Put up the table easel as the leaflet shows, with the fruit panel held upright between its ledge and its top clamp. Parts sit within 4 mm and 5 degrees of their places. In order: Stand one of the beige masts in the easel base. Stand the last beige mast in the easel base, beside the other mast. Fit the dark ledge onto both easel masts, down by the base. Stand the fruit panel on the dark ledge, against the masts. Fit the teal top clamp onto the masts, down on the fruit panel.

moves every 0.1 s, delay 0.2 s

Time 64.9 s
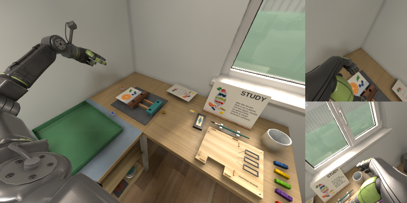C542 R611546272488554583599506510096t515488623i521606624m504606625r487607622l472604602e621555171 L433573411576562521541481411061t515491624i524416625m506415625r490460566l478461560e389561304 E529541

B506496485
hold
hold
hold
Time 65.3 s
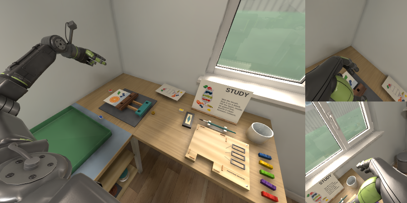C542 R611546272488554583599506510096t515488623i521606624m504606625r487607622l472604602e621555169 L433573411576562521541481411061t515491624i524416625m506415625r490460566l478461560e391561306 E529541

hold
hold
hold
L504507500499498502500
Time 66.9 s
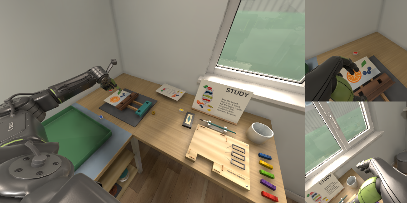C542 R611546272488554583599506510096t515488623i521606624m504606625r487607622l472604602e622555170 L444624407535588531577492437061t515491624i524416625m506415625r490460566l478461560e400575314 E529541

L507536491499491508500
L505526495500493506500
L504519497500495504500
L501509499
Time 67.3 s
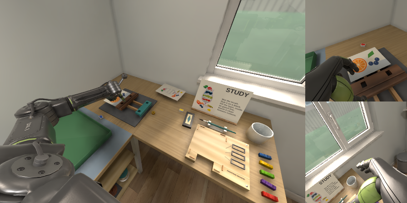C542 R611546272488554583599506510096t515488623i521606624m504606625r487607622l472604602e621555170 L446638404522592534584499446061t515491624i524416625m506415625r490460566l478461560e406582317 E529541

hold
hold
hold
hold
hold
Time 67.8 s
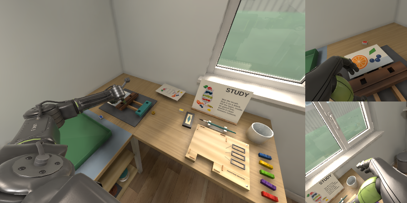C542 R611546272488554583599506510096t515488623i521606624m504606625r487607622l472604602e622555170 L447640404521592534585500447061t515491624i524416625m506415625r490460566l478461560e408584318 E529541

hold
L499499500
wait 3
L499505500
L499513502
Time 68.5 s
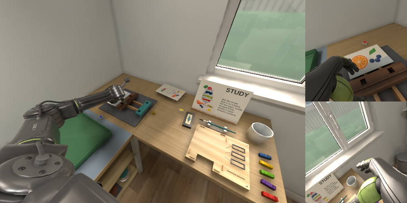C542 R611546272488554583599506510096t515488623i521606624m504606625r487607622l472604602e622555170 L446640405521592534585500447061t515491624i524416625m506415625r490460566l479461560e408584318 E529541

L500518503
L502519503
L503517502
L503512499
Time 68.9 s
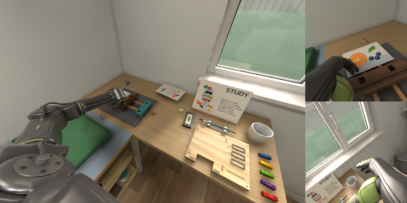C542 R611546272488554583599506510096t515488623i521606624m504606625r487607622l472604602e622555170 L447649406521592534585500447061t515491624i524416625m506415625r490460566l479461560e410587318 E529541

L502505498
hold
L500499499
hold
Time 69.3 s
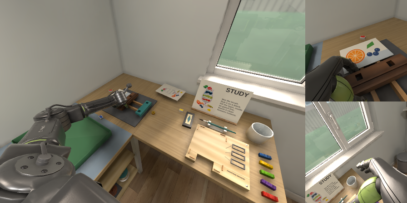C542 R611546272488554583599506510096t515488623i521606624m504606625r487607622l472604602e622555170 L448651406521592534585500447062t515491624i524415625m506415625r490460566l478461560e411589318 E529541

Lt500495500i500505500m500505500
hold
Lt500495500i500505500m500505500
Lt500499500i499500500m500501500
Lt501485498i499507499m500507498r500499499l500500499
Lt502470494i499514498m500514496r500500497l501500497
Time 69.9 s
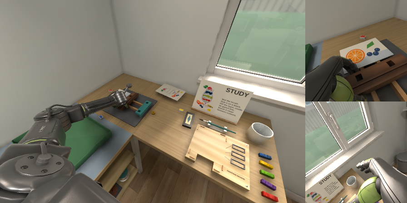C542 R611546272488554583599506510096t515488623i521606624m504606625r487607622l472604602e622555170 L448651406521592534585500447054t515488624i524419625m506419625r490460565l478461559e412589318 E529541

L499498499t503459489i499521497m500519495
L500492499r500500497l501499497
L500485499t503459488i498522496m499521494r500500497l501499497
L500481499500499500500t504460488
L501481499r500500497l500500498
L501487499r500499497l500500498
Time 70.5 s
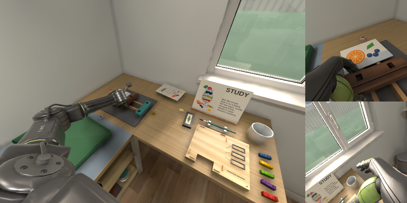C542 R611546272488554583599506510096t515488623i521606624m504606625r487607622l472604602e622555170 L448648406521592534585500447052t514486624i524420625m507420625r490460561l479460555e411587318 E529541

L500494499
Lr500499498l500499498
L500498499501500499500
hold
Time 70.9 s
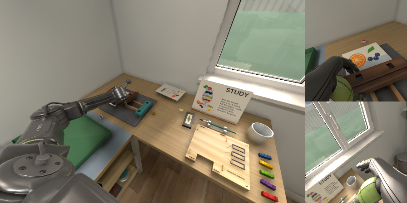C542 R611546272488554583599506510096t515488623i521606624m504606625r487607622l472604602e622555170 L448644406521592534585500448052t514486624i524420625m506420625r490459558l479460553e410586319 E529541

Lt505460488r500499499l500499499
L500497499
L500489499
L500479498r499499499
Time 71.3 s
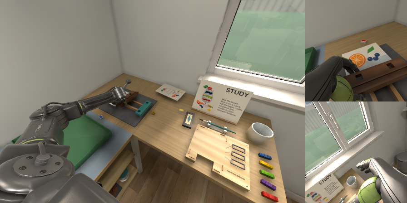C542 R611546272488554583599506510096t515488623i521606624m504606625r487607622l472604602e622555170 L448643406521592534585500448052t514486624i524420625m506420625r490459557l478459552e410586319 E529541

L497467497499503499500
L495458496498507497500e484477496
L491452495497509496500e480472493
L489449493497511497500
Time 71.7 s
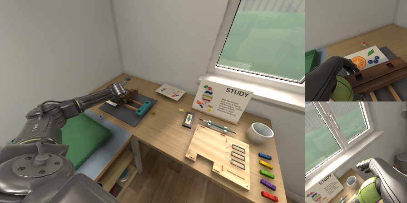C542 R611546272488554583599506510096t515488623i521606624m504606625r487607622l472604602e621555169 L447634405523592532584498446052t514486624i524420625m506420625r490458556l478459551e406580317 E529541

L488447492497511497500
L488447491497511496500
L488449490498511496500
L488449488498511496500
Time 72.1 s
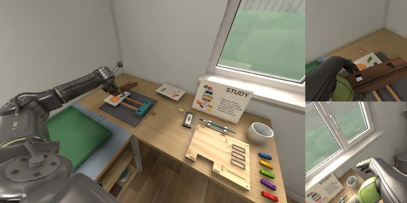C542 R611546272488554583599506510096t515488623i521606624m504606625r487607622l472604602e622555170 L443612403532592524574491434052t515486624i524420625m506420625r490458556l478458551e398570313 E529541

L487450486499511496500
L486452485500511496500
L486457485500510496500
L487463486500509496500
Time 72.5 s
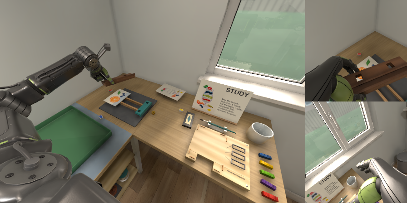C542 R611546272488554583599506510096t515488623i521606624m504606625r487607622l472604602e622555170 L438591398540590516562486423052t515486624i524420625m506420625r490458556l478458551e392562307 E529541

L490472489500507496500
L494480493501504497500
L497489496501502499500
hold
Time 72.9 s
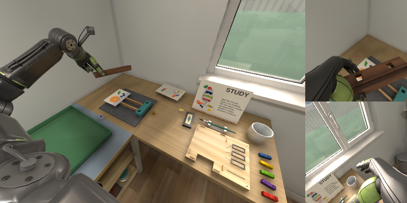C542 R611546272488554583599506510096t515488623i521606624m504606625r487607622l472604602e622555170 L434577393547588510552482416052t515486624i524420625m506420625r490458556l478458551e389558303 E529541

hold
hold
hold
hold
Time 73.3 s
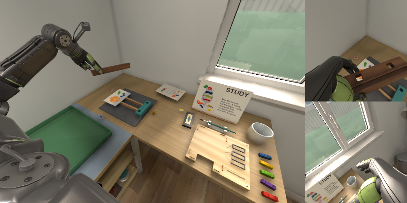C542 R611546272488554583599506510096t515488623i521606624m504606625r487607622l472604602e622555170 L433576392547588510551483415052t515486624i524420625m506420625r490458556l478458551e389558303 E529541

L501499499
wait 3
B498501501
B493502505
L500498498500500499500 B485505509
B476508514
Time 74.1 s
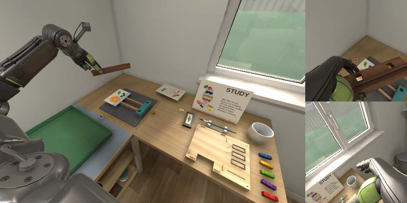C542 R611546272488554583599506510096t515488623i521606624m504606625r487607622l472604602e621555169 L433576392547588510551483416052t515486624i524420625m506420625r490458556l478458551e389558303 E529541

L496497496 B468510519
B461512524
Lt506459488m499520495r500499500 B454514528
B448515531
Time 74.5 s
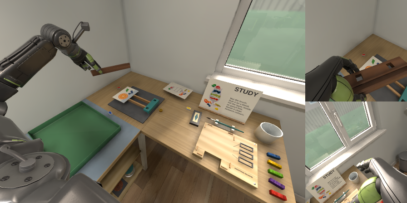C542 R610546272488554583599506510096t515488623i521606624m504606625r487607622l472604602e621555169 L433576392548587510551482416052t515486624i524420625m506420625r490458556l478458551e388557301 E529541

B444516534
B440518537
B437519539
Lt502459488 B434519541
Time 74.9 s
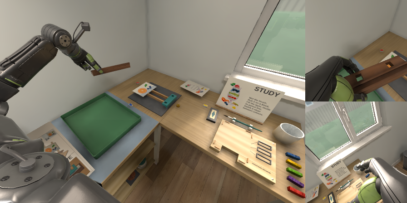C542 R611546272488554583599506510096t515488623i521606624m504606625r487607622l472604602e621555169 L433576392548587510551482416052t517487624i524419625m506420625r490457556l478458551e388557302 E529541

B432519542
B432520542
B434519540
B435519539
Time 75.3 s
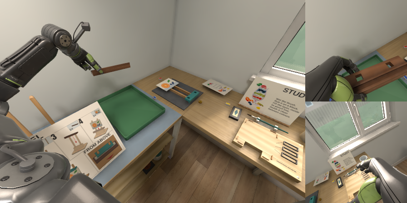C542 R611546272488554583599506510096t515488623i521606624m504606625r487607622l472604602e622555170 L433576392548587510550482416052t516487624i524420625m506420625r490457556l478458551e389558302 E529541

B438518538
B442517536
B447516533
B452515529
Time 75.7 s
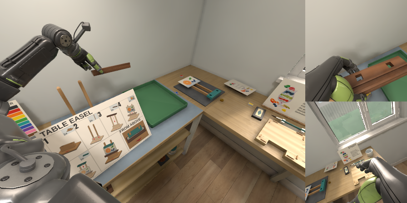C542 R611546272489554583599506510096t515488623i521606624m504606625r487607622l472604602e622555170 L434576392548587510550482415052t516486624i524420625m506420625r490457556l478458551e390558303 E529541

B458513525
B466510521
B473508517
Lt502459488 B481506512
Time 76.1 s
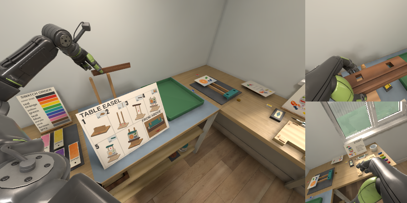C542 R611546273489554583599506510096t515488623i521606624m504606625r487607622l472604602e624555171 L434576393548587510550482415052t516486624i524420625m506420625r490457556l478458551e392558305 E529541

B489504506
hold
hold
hold
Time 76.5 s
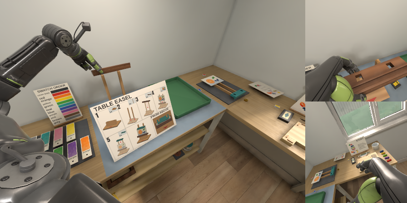C542 R611546273489554583599506510096t515488623i521606624m504606625r487607622l472604602e623556171 L434576393548587510550482415052t514486624i524420625m506420625r490457556l478458551e390558304 E529541

hold
hold
hold
L493501507
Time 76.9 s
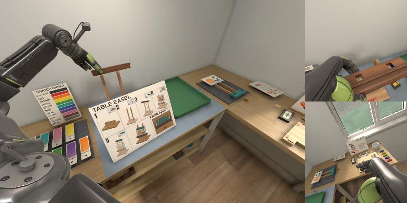C542 R611546272488554583599506510096t515488623i521606624m504606625r487607622l472604602e622555170 L433576392548587510550482416052t514486624i524420625m506420625r490457556l478458551e389558303 E529541

L488504516500501499500
L484506524501502498500
L482507525501502498500
L486510519
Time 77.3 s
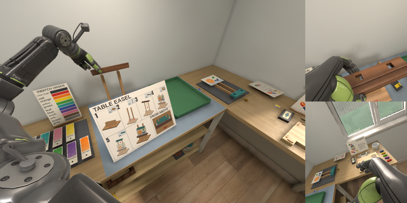C542 R611546272488554583599506510096t515488623i521606624m504606625r487607622l472604602e622555170 L429578399549587509549482415052t514486624i524420625m506420625r490457556l478458551e391560306 E529541

L491513511501500499500
L497514503
L500513497500500500500
L502511496
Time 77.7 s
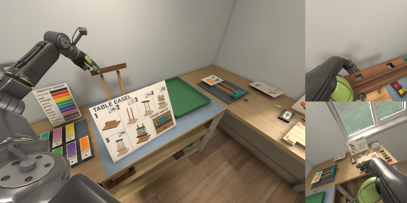C542 R611546272488554583599506510096t515488623i521606624m504606625r487607622l472604602e622555170 L425584404550586509548481414052t514486624i524420625m506420625r490457556l478458551e392562307 E529541

L502512496
L503517496
L503523495
L503531494
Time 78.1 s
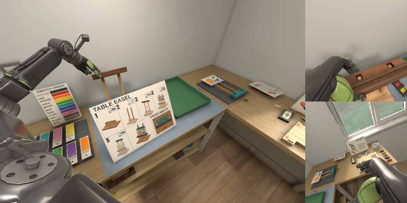C542 R611546272488554583599506510096t515488623i521606624m504606625r487607622l472604602e622555170 L425592403550586509548481414052t514486624i524420625m506420625r490457556l478458551e391561305 E529541

L504536493
L504540492
L504541492
L504541492
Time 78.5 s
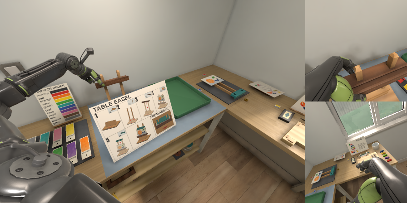C542 R611546272488554583599506510096t515488623i521606624m504606625r487607622l472604602e622555170 L427606401550586509548481414052t514486624i524420625m506420625r490457556l478458551e388559302 E529541

L504541493
L505540493
L505539493
L503532494
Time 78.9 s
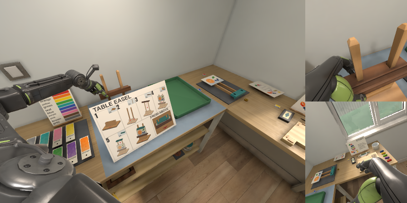C542 R611546272488554583599506510096t515488623i521606624m504606625r487607622l472604602e622555170 L428624398550586509548481414052t514486624i524420625m506420625r490457556l478458551e388560302 E529541

L502525495
L502516496
L501512497
hold
